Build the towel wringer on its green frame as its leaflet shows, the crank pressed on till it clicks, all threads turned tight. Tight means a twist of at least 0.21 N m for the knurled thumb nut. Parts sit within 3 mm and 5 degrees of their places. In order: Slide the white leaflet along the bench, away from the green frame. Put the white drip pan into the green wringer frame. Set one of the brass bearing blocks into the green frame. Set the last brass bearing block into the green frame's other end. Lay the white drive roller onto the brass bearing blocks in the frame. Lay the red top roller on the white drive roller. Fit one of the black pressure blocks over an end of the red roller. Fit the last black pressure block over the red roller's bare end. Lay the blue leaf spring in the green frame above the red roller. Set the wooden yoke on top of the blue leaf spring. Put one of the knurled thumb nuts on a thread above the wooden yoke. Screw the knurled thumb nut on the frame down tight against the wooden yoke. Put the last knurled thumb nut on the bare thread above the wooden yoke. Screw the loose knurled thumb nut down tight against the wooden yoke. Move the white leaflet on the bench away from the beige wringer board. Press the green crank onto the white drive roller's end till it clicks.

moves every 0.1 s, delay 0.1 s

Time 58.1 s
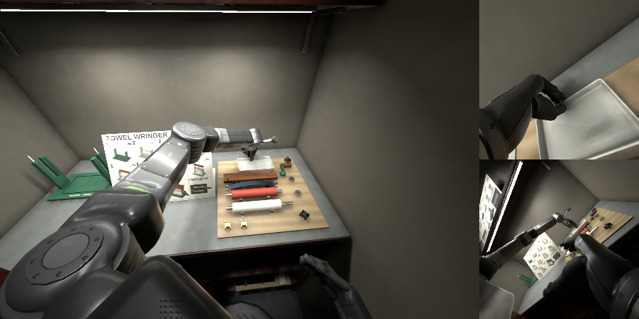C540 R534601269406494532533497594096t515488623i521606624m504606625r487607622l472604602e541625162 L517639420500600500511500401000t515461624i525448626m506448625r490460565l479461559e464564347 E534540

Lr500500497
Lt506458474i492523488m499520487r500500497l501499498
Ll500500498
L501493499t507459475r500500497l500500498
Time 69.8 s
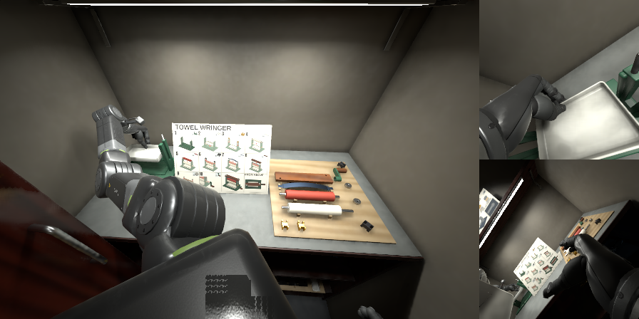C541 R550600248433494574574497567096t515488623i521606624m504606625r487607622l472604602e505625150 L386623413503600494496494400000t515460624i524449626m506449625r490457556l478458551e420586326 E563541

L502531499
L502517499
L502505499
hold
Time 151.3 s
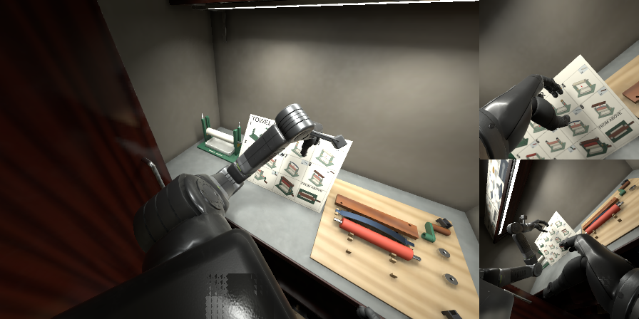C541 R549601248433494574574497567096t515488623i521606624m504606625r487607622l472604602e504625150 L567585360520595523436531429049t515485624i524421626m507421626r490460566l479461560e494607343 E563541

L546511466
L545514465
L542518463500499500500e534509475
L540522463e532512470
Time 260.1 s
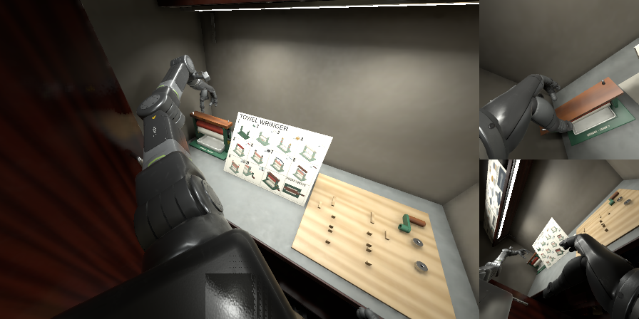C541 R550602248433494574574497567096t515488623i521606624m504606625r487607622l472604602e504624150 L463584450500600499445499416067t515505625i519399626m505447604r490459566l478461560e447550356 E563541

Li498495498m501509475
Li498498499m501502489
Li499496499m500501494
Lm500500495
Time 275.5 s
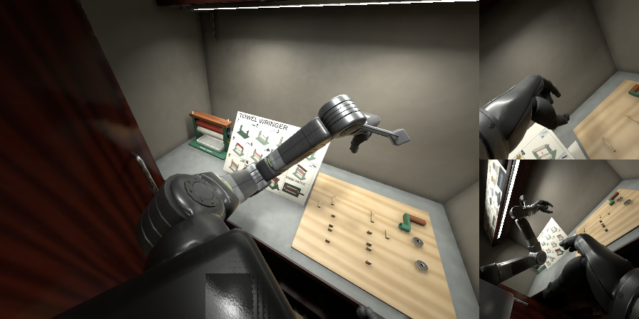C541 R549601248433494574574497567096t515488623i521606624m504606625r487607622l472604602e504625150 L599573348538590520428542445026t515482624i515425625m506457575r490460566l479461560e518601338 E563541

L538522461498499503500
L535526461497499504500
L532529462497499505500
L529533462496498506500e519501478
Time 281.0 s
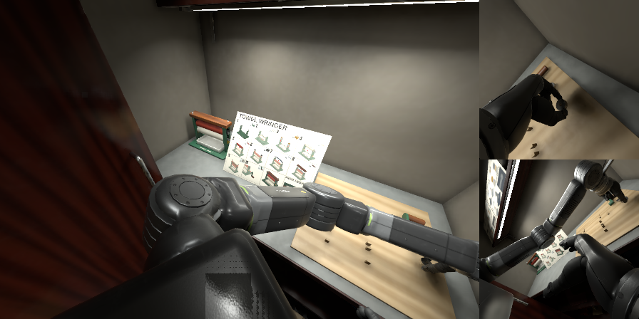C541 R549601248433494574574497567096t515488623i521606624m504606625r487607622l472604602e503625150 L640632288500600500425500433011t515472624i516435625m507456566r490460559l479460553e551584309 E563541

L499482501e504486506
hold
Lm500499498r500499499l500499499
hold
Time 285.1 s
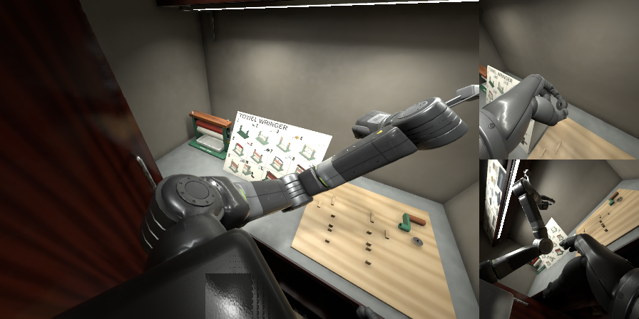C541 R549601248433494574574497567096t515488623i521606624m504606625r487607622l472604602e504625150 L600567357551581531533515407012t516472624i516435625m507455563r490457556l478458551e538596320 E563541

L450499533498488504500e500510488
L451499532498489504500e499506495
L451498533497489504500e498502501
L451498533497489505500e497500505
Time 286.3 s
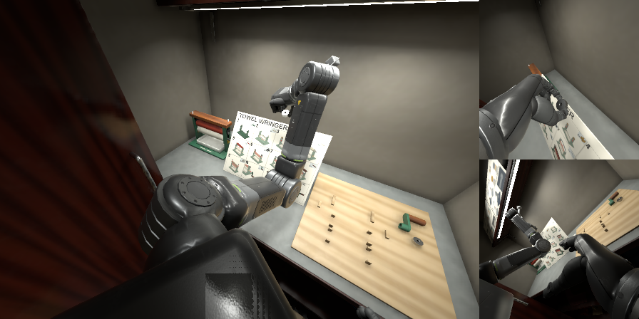C541 R549601248433494574574497567096t515488623i521606624m504606625r487607622l472604602e504624150 L540565397522590537568513428012t516472624i516435625m507455563r490457556l478458551e532595329 E563541

L452497532498489504500e506485506
L451496532498489504500e504482509
L452497532498489504500e503480511
L452497532498489504500e494481518
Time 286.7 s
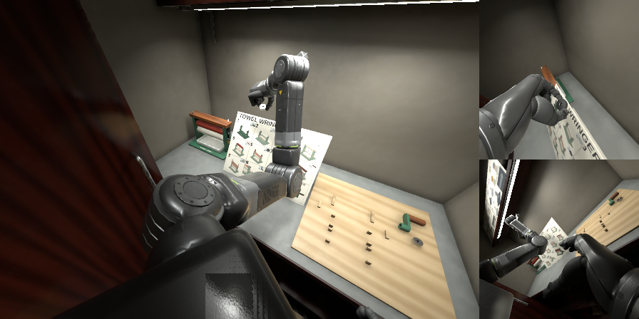C541 R549601248433494574574497567096t515488623i521606624m504606625r487607622l472604602e504624150 L520564410512592537578514439012t516472624i516435625m507455563r490457556l478458551e534588333 E563541

L453498532497489504500
L451498533497489504500
L452501534496489503500
L454505534494488503500
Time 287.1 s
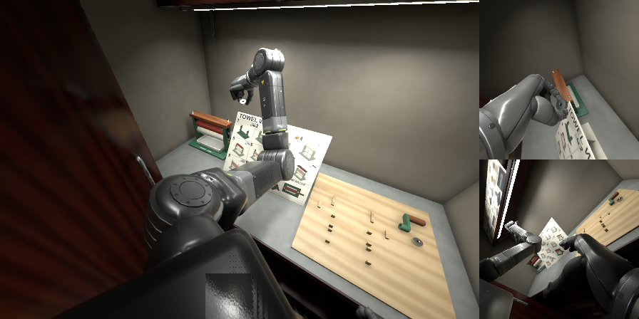C541 R549601248433494574574497567096t515488623i521606624m504606625r487607622l472604602e504624150 L501565423503594533585515450012t516472624i516435625m507455563r490457556l478458551e527581343 E563541

L460513533491487502500
L468522531488487500500
L481530525485489498500
L493535519484490497500t500488497
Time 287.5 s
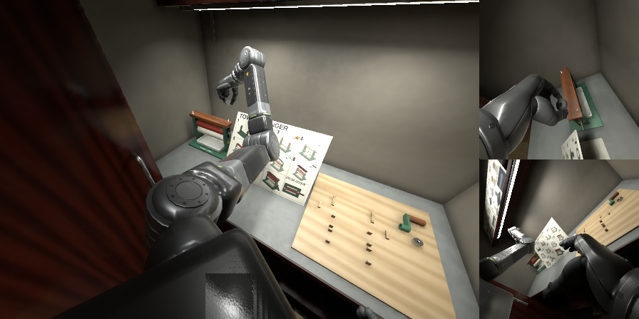C541 R549601248433494574574497567096t515488623i521606624m504606625r487607622l472604602e504624150 L487573435498599516593508463012t516472624i516435625m507455563r490457556l478458551e516572353 E563541

L501531512486493497500
L502525508489495498500
L502518503494497499500
L502516500
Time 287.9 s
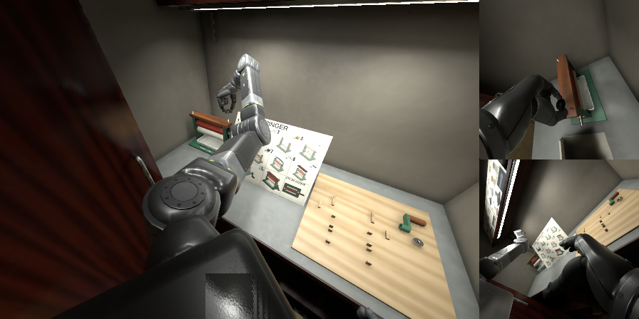C541 R549601248433494574574497567096t515488623i521606624m504606625r487607622l472604602e504624149 L487584439500600500595500470012t516472624i516435626m507455563r490457556l478458551e510565357 E563541

L501514499
L501511499
L501506499
hold
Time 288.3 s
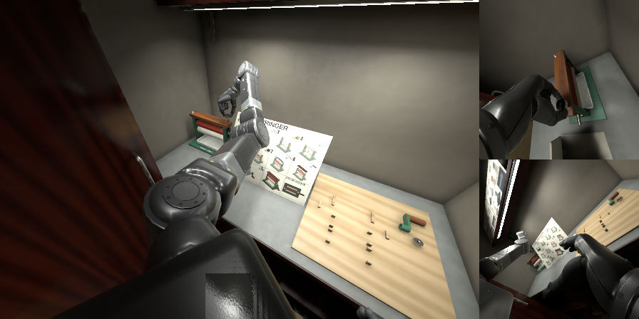C541 R549601248433494574574497567096t515488623i521606624m504606625r487607622l472604602e504624150 L487589439500600500596500471012t516472624i516435626m507455563r490457556l478458551e510568356 E563541

hold
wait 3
L502498498
hold
L502498498
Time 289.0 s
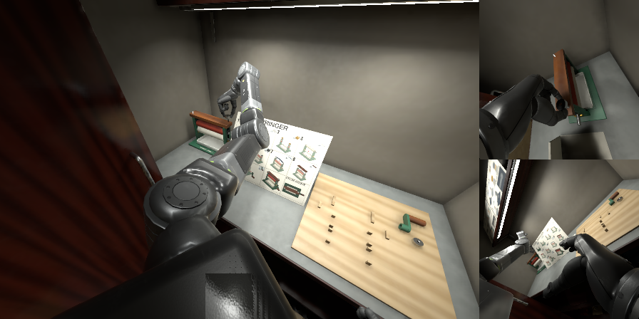C541 R549601248433494574574497567096t515488623i521606624m504606625r487607622l472604602e504624150 L487589438500600500596500471012t516472624i516435626m507455563r490457556l478458551e511569356 E563541

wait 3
L501500499
L501503500
L501505500
L500505500
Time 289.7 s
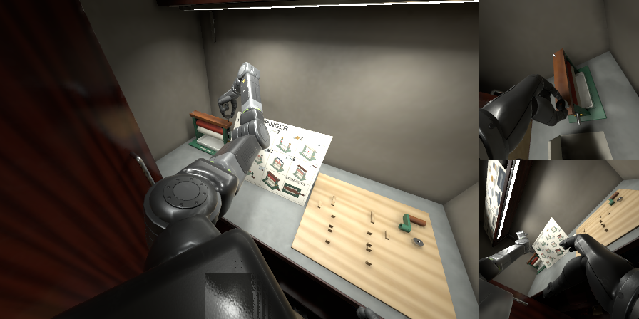C541 R549601248433494574574497567096t515488623i521606624m504606625r487607622l472604602e504624150 L487590438500600500596500470012t516472624i516435626m507455563r490457556l478458551e511569356 E563541

L500504500500500499500
L501504500
L501505499
L501505499
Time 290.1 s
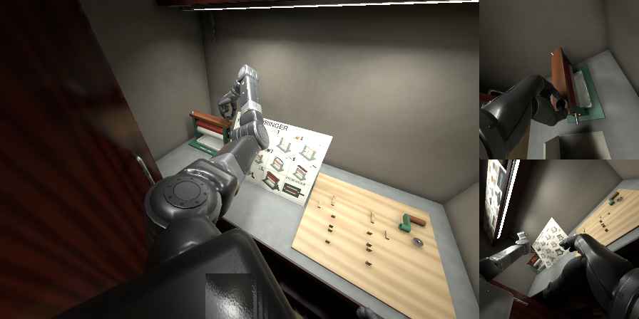C541 R549601248433494574574497567096t515488623i521606624m504606625r487607622l472604602e504624150 L487593439501600500596499470012t516472624i516435625m507455563r490457556l478458551e510570356 E563541

L501503499
L501498499
L500498499
hold
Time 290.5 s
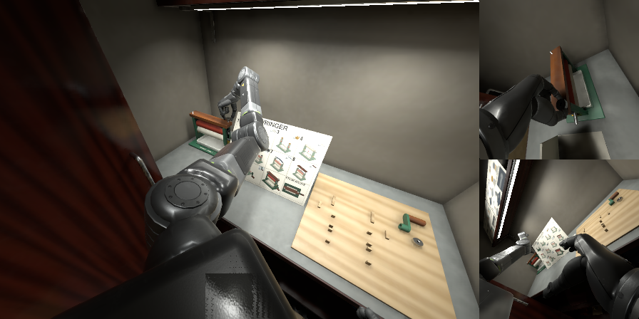C541 R549601248433494574574497567096t515488623i521606624m504606625r487607622l472604602e504624150 L487593439501600500596499470012t516472624i516435626m507455563r490457556l478458551e510570356 E563541

hold
hold
hold
L500499499501520500500
L501499499501540500500t500485496i502514496
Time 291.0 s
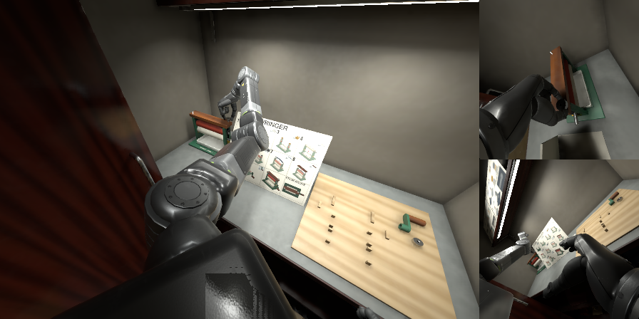C541 R549601248433494574574497567096t515488623i521606624m504606625r487607622l472604602e504624150 L487593439501600500595499469012t516472625i516435625m507455563r490457556l478458551e511573355 E563541

L501499498501552501500
L500499499500554501500
L500499499500554501500
L500499499501554500500
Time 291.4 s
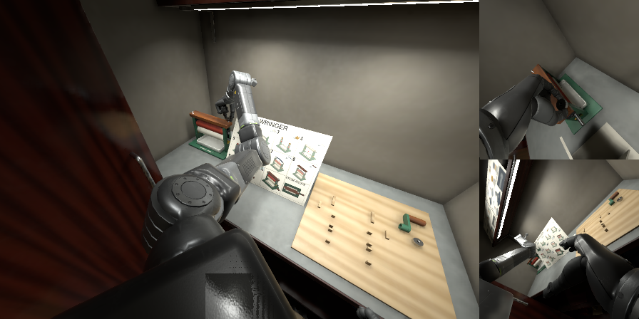C541 R549601248433494574574497567096t515488623i521606624m504606625r487607622l472604602e504624150 L487593439501600500553499415012t517472624i516435625m507455563r490457556l478458551e511584351 E563541

L500499499501554500500
L500499499501555500500
L500499499500554500500
L500499499500554500500
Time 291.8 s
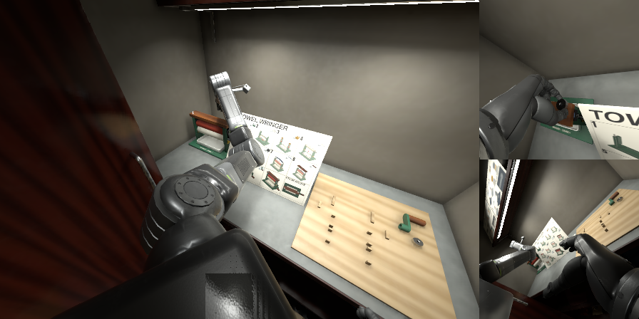C541 R549601248433494574574497567096t515488623i521606624m504606625r487607622l472604602e504624150 L487593439500600500483500402012t517471624i516435626m507455563r490457556l478458551e503583354 E563541

L500499499500555500500
L500499499500554500500
L500499499500547499500
L501499499500537499500
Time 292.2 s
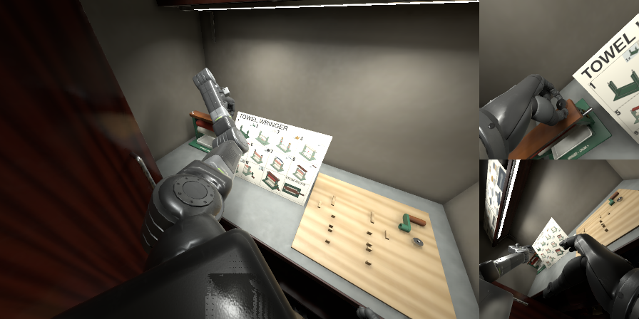C541 R549601248433494574574497567096t515488623i521606624m504606625r487607622l472604602e504624150 L487593439500600501421500438012t517471624i516435626m507455563r490457556l478458551e488573361 E563541

L501498500500531499500t498486496
L501499499500526500500
L500499498500516500500
hold
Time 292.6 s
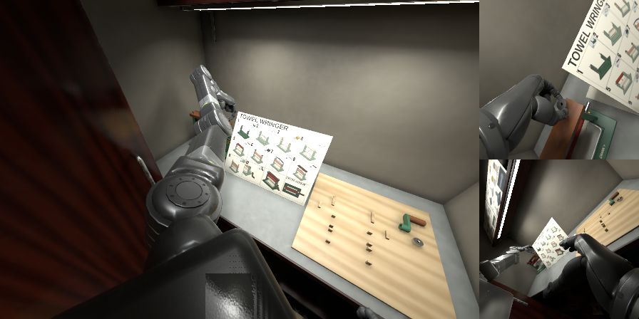C541 R549601248433494574574497567096t515488623i521606624m504606625r487607622l472604602e504624150 L488593439501600501403501474012t517471624i516435626m507455563r490457556l478458551e479561363 E563541

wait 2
Lt498491498i501510497
Lt499498500i500502500
L500499499499500500500t500501500i500499500
Lt500501500i500499500
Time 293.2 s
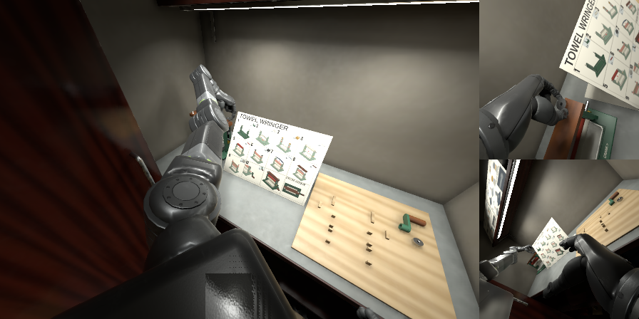C541 R549601248433494574574497567096t515488623i521606624m504606625r487607622l472604602e504624150 L487593439501600501403501477013t517472625i516434626m507455563r490457556l478458551e478560363 E563541

L501500499t500502500i500499500
Lt500503500i500499500
Lt499505500i500496500m500501503r500501502l500501501
Li500496499m500501506r500500504l500500503
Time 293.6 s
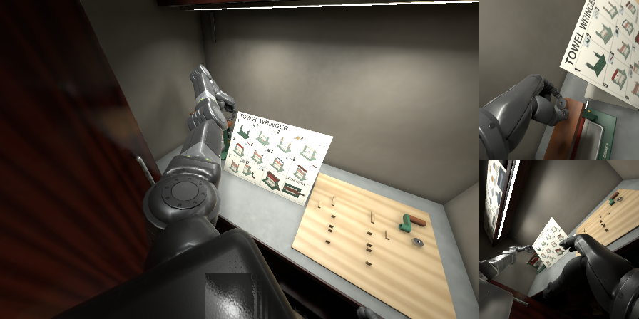C541 R549601248433494574574497567096t515488623i521606624m504606625r487607622l472604602e504624149 L487594439501600501403501477016t517474625i516431626m507455563r490457556l478458551e477559363 E563541

Li500498499r500502506l501502505
L502499498t499501500i499500500m500500506r500501503l500501503
L502499498500497500500t499500500i499501500m500500505r500500502l501502504
L502498499500487500500m500501505r500500502
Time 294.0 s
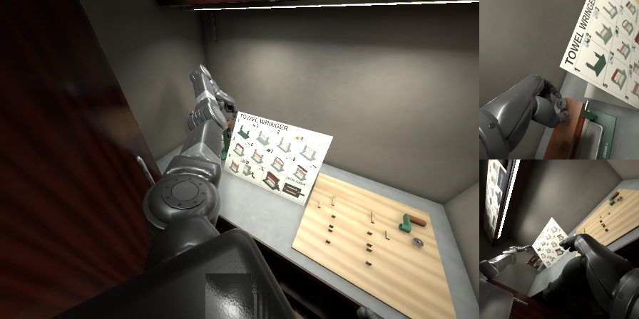C541 R549601248433494574574497567096t515488623i521606624m504606625r487607622l472604602e504624149 L487593439501600500403501477020t516477625i515428626m507456570r490459561l478460556e478560363 E563541

L502499499500477500500l501501503
L502500499500471500500r500500502e529534494
L502500499499466500500r500500502
L502499499499457500500
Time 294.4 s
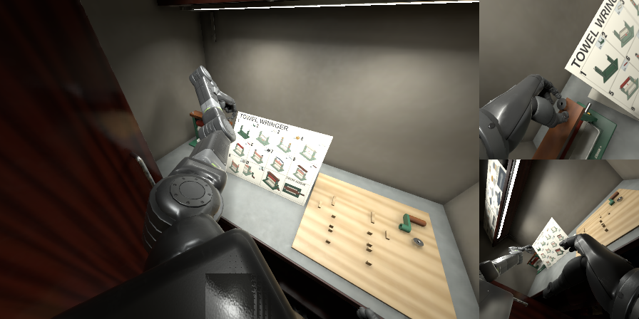C541 R549601248433494574574497567096t515488623i521606624m504606625r487607622l472604602e504624149 L487594439501600501415501448019t515477625i515429625m507457574r490459564l479461559e489573361 E563541

L502499499499449501500r500501501
L502499499500445501500r500501501
L503498500500444500500e536518484
L503498500500444500500
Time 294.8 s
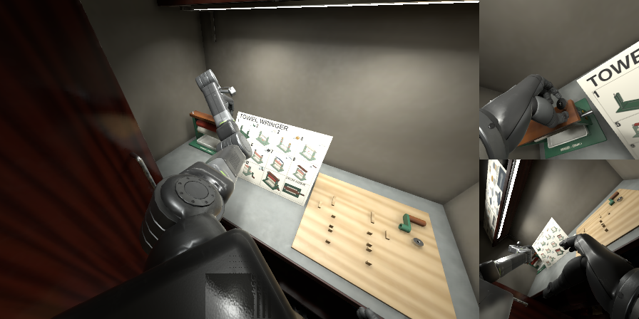C541 R549601248433494574574497567096t515488623i521606624m504606625r487607622l472604602e504624150 L487594439501600500468501405019t515477625i515429625m507457574r490459565l479461559e503584354 E563541

L503498501499444500500
L502498501499444501500
L502498501499444501500
L502498500499444501500
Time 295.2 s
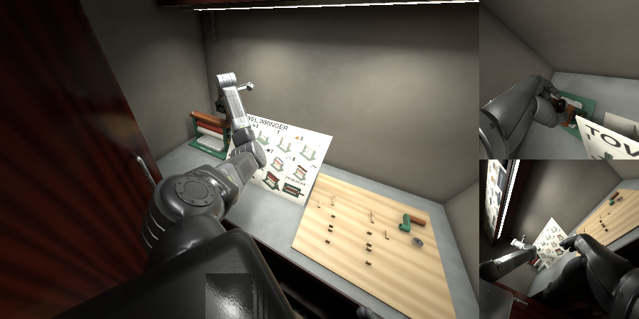C541 R549601248433494574574497567096t515488623i521606624m504606625r487607622l472604602e504624150 L487594439502600500542499409019t515477625i515429625m507457574r490460566l479461559e511584351 E563541

L501497500499445501500
L501497500499449501500
L500498500500455501500
L500498499500472501500
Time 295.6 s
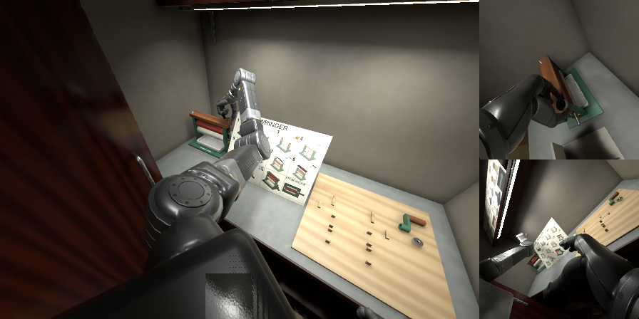C541 R549601248433494574574497567096t515488623i521606624m504606625r487607622l472604602e504624150 L488593439502600500592499460019t515477625i515429625m507457574r490460566l479461559e511571356 E563541

L500498499500488501500
hold
hold
Lt500498500
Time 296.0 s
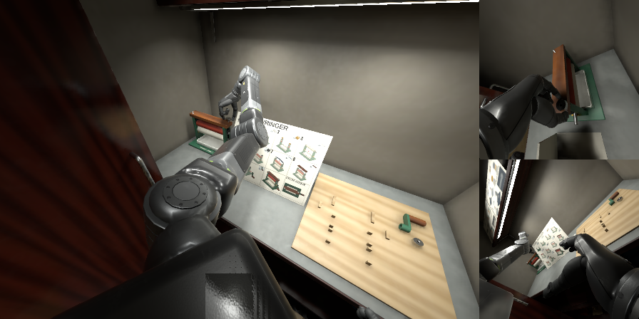C541 R549601248433494574574497567096t515488623i521606624m504606625r487607622l472604602e504624150 L487593439500600500597500477019t515477625i515429625m507457574r490460566l479461559e509568357 E563541

Lt500494500i500505500
hold
Lt500494500i500505500
Lt500500499i500505500
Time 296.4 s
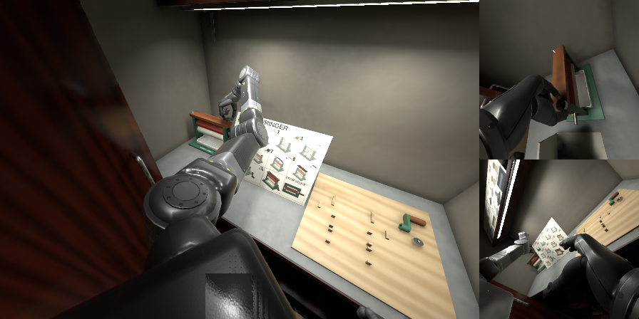C541 R549601248433494574574497567096t515488623i521606624m504606625r487607622l472604602e504624150 L488593439501600500597499477013t515473625i515433626m507457574r490460566l479461559e509568357 E563541

Lt500496499i500503499
Lt500491498i501508498m500500498r500500499l500499499
Lt501486496i502512496m500500497r500500497l501500497
Lt501488497i502509497m500500497
L501499499500512500500m500500497r500500497l501499497
L501499499500529500500i501509498m500500497r500500497l501500497
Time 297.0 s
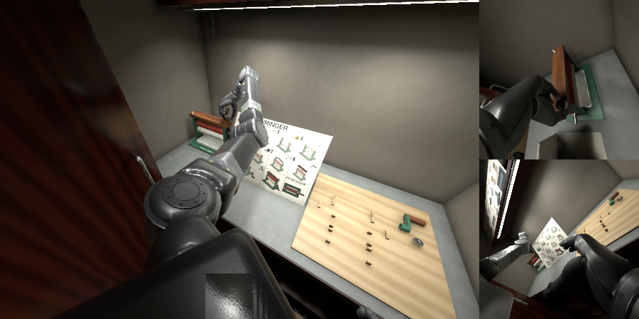C541 R549601248433494574574497567096t515488623i521606624m504606625r487607622l472604602e504624150 L488593439501600500597499476011t515472624i516434625m507457571r490460563l479461556e510569356 E563541

L501499499501544500500m500500497l500500498
L501499499501552500500t501489497i501510497m500500497r500500497l500500498
L500499499501554500500t501488497i502512497m500500497l500499498
L500499500501555501500t500486496i502514496m500500497r500499497
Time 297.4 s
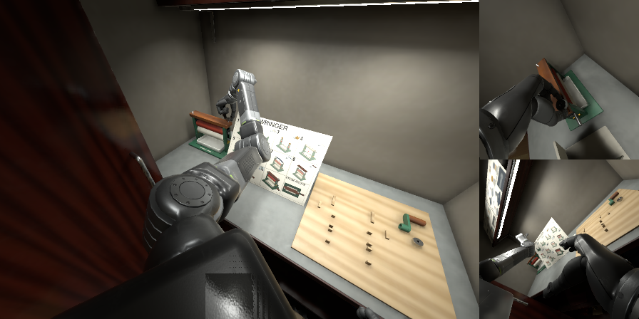C541 R549601248433494574574497567096t515488623i521606624m504606625r487607622l472604602e504624150 L488593439502600500566499425011t516472624i515435625m507457567r490460560l479461554e512583351 E563541

L501499500501555501500t500485496m500500497l500499498
L501499500501557501500m500499498
L501499500500557501500m500499498r500499499l500499499
L501499500500556500500
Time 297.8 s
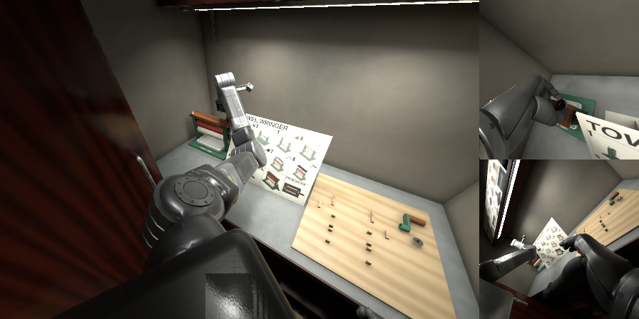C541 R549601248433494574574497567096t515488623i521606624m504606625r487607622l472604602e504624150 L488593439501600501497501400011t516472624i515436625m507456564r490459557l479459551e506584354 E563541

L501499500500556500500
L501499500500556499500t499485496m500499499r499499499l500499500
L501499500500552500500
L501499500500543500500
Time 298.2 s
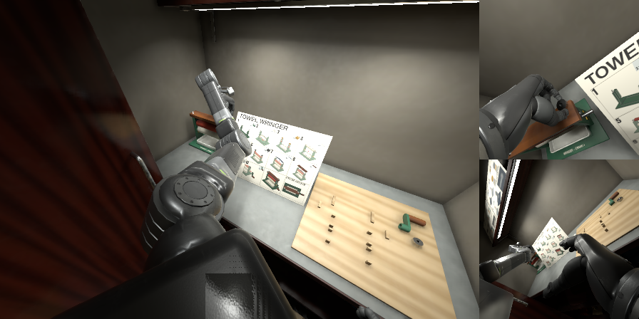C541 R549601248433494574574497567096t515488623i521606624m504606625r487607622l472604602e504624150 L488593439500600500429500430012t517472624i515436625m507455563r490458557l478458551e491575360 E563541

L501499500500534500500
L501498500500529499500t496484496r500499499
L501499499500524499500
hold
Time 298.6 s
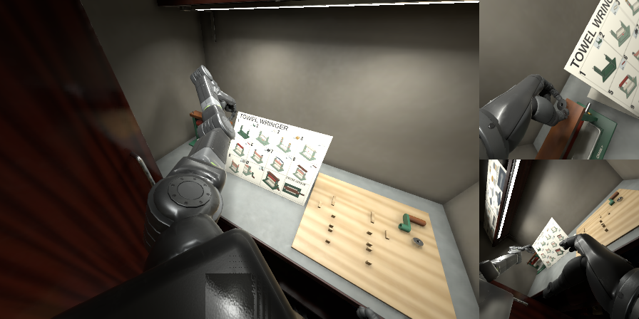C541 R549601248433494574574497567096t515488623i521606624m504606625r487607622l472604602e504624150 L488593439501600501405501469012t518472625i515436625m507455562r490457556l478458551e479561363 E563541

L501499499500504500500
hold
hold
L502499499500500500500
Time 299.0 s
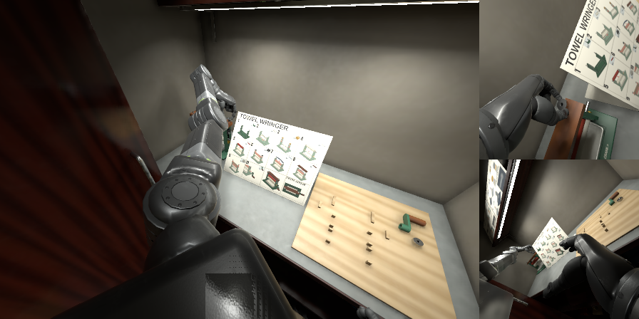C541 R549601248433494574574497567096t515488623i521606624m504606625r487607622l472604602e504625150 L488593439501600501403501476012t518472625i515436625m507455562r490457556l478458551e478560364 E563541

hold
Lt495485495
hold
Lt496489497i502509498
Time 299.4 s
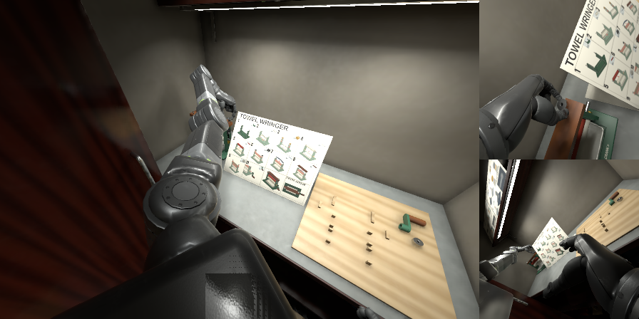C541 R549601248433494574574497567096t515488623i521606624m504606625r487607622l472604602e505624150 L488593439501600502403502477012t517472625i515436625m507455562r490457556l478458551e478560364 E563541

Lt500497499i501503499
Lt501500500i500499500
Lt501501500i499498500
Lt500501500i499498500
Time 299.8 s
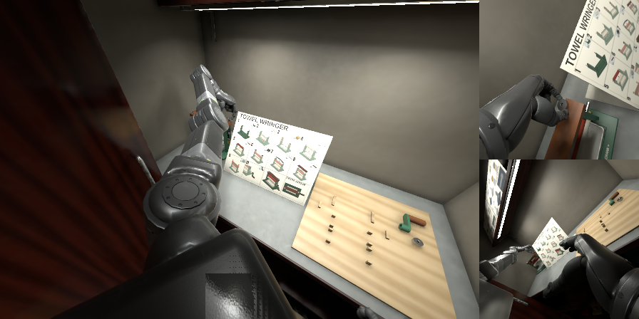C541 R549601248433494574574497567096t515488623i521606624m504606625r487607622l472604602e504624150 L488593439501600502403502477015t518474625i516435625m507455562r490457556l478458551e478560363 E563541

Lt500502500i500497500
Lt499503500i500497500
hold
Lt499502500m500501503r500502502l500501502
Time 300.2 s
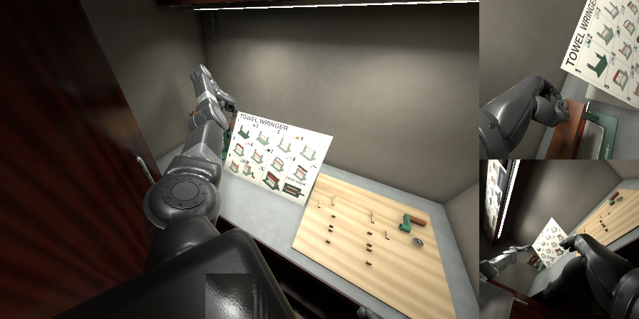C541 R549601248433494574574497567096t515488623i521606624m504606625r487607622l472604602e504624149 L488593439501600501403502476019t518477625i515431625m507455562r490457556l478458551e478560363 E563541

Lt498501500i500499500m500502507r500501504
L501499499500497500500i500499500m499501508r500502507l501502505
L501499499499486501500t498500499i500499500m499501507l501501503
L502499499499474500500i500499500m499500505r500500504
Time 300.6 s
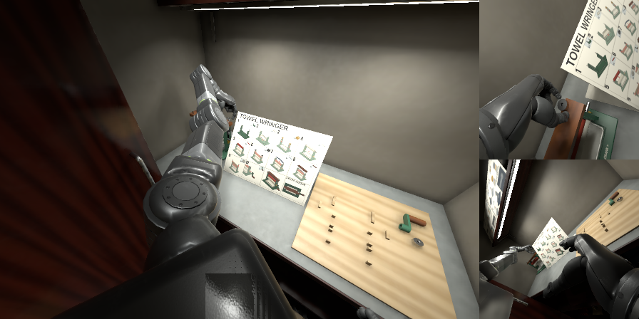C541 R549601248433494574574497567096t515488623i521606624m504606625r487607622l472604602e504624149 L488593439501600501405501470020t516478625i515430625m506457570r490459562l478460555e480563363 E563541

L502500498499466500500t499499500m500500502r500500502l501501503
L501500498499458500500m500500502r500500502
L501499499499450500500r500500502e538534485
L502499499500446500500r500500502l500500502
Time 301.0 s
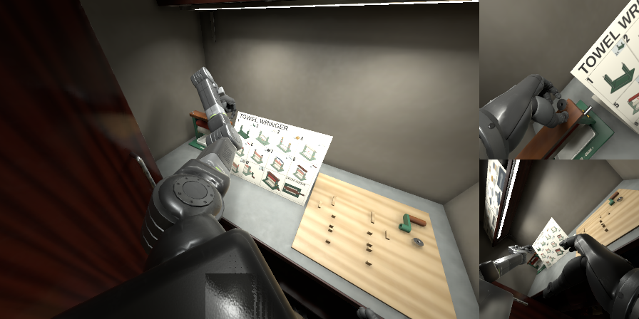C541 R549601248433494574574497567096t515488623i521606624m504606625r487607622l472604602e504624149 L488593439501600500435501424019t515477625i515429625m506457573r490459565l479461558e493579358 E563541

L502499500500445501500m500499501r500501501
L502499500499445501500
L502498500499444501500
L502498500499445501500
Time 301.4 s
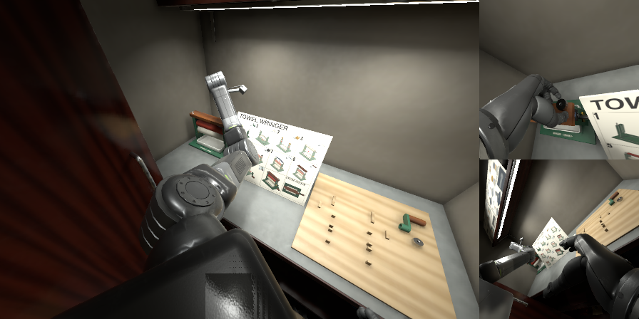C541 R549601248433494574574497567096t515488623i521606624m504606625r487607622l472604602e504624150 L487594439502600500505500400019t515477625i515429625m506456574r490460566l479461560e506586352 E563541

L502498501500444501500
L502498501500444501500
L502498500500445501500
L501497500499447501500
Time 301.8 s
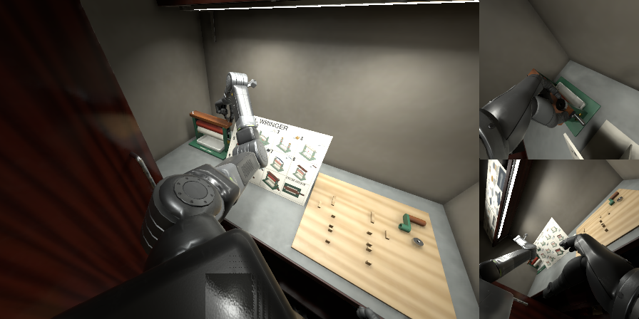C541 R549601248433494574574497567096t515488623i521606624m504606625r487607622l472604602e504624150 L488594439502600500573499431019t515477625i515429625m506456574r490460566l479461560e511582352 E563541

L501498500499450501500
L500498500500462501500
L500498499
L500498499500495500500
